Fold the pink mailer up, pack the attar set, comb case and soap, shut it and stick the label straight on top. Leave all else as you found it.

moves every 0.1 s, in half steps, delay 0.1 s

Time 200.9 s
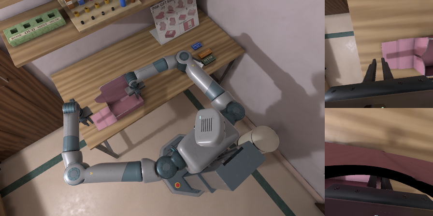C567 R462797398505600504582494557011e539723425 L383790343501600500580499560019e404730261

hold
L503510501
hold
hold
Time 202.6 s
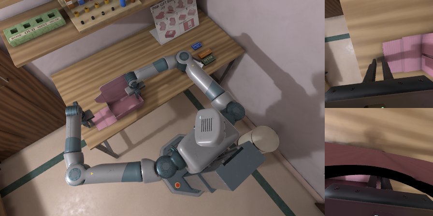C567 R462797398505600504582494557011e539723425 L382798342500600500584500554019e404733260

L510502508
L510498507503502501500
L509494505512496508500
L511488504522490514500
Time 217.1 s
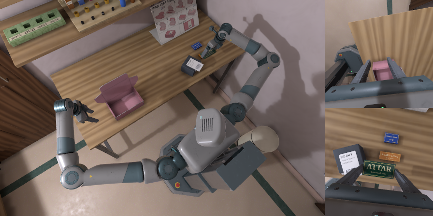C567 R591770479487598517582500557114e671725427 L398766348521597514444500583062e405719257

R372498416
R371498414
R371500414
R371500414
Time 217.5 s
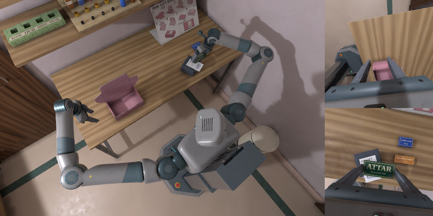C567 R572769467488598517582500557114e660721434 L398766348521597514444500583062e405719257

R371502414e386468545
R370500416
R372500416
R372500416
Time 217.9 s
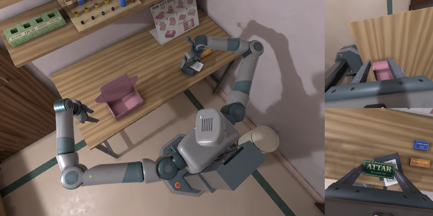C567 R551770454488598517582500557114e644716441 L398766348521597514444500583062e405719257

R371502414e356472526
R371502414e353472519
R371500414e349474511
R372500416e348478503
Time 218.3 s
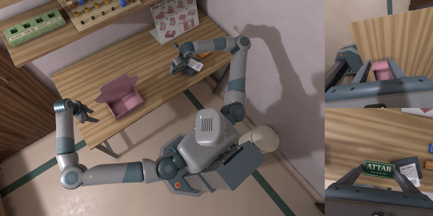C567 R531770442488598517582500557114e622712446 L398766348521597514444500583062e405719257

R370500416499502503500e346480495
R372502416
R372500416
R372500416
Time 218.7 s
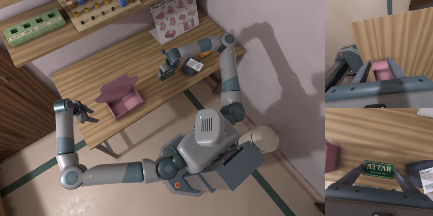C567 R511771429488598517582500557114e599708446 L398766348521597514444500583062e405719257

R372500416
R372500416
R370500416e355492447
R371500418
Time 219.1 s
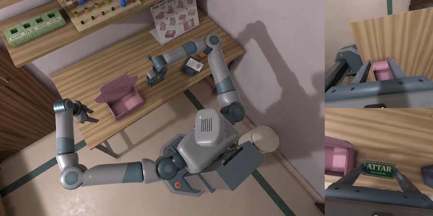C567 R491771417488598517583500556114e576706441 L398766348521597514444500583062e405719257

R371500418
R371498418
R371498418
R371498418
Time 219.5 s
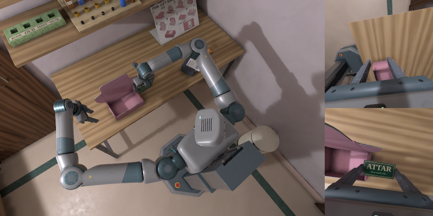C567 R470771404488598517583500556114e554705432 L398766348521597514444500583062e405719257

R371498420
R374502421
R389516430
R407530441
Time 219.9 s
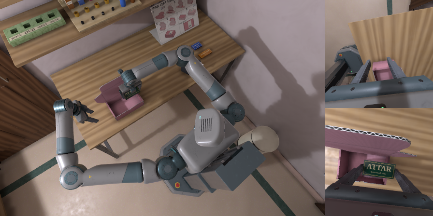C567 R450771392489598517583500556114e535706418 L398766348521597514444500583062e405719257

R441528461
R469518479
R490506493501500502500
hold
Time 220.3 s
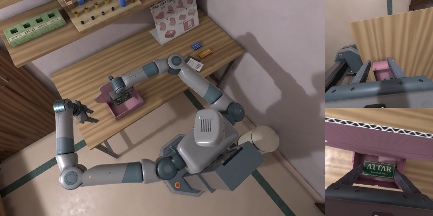C567 R438776385488598517583500557114e524710408 L398766348521597515444500583062e405719257

R502498499
hold
R501502502
R495524513
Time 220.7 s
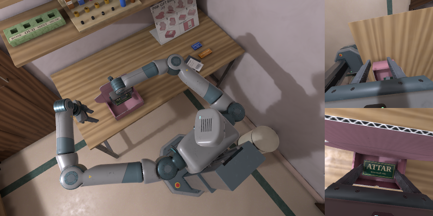C567 R437776385488598517583501556114e524710407 L398766348521597515444500583062e405719257

R487552524500498500500
R485586525
R489606518
R496604511502500499500
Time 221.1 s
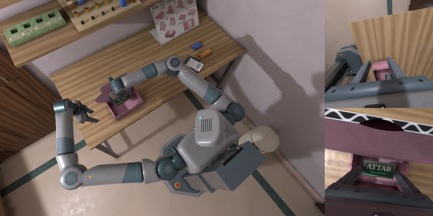C567 R436782387488598517582500557114e523714408 L398766348521597515444500583062e405719257

R500586504502500499514
R502556504
hold
R503510501
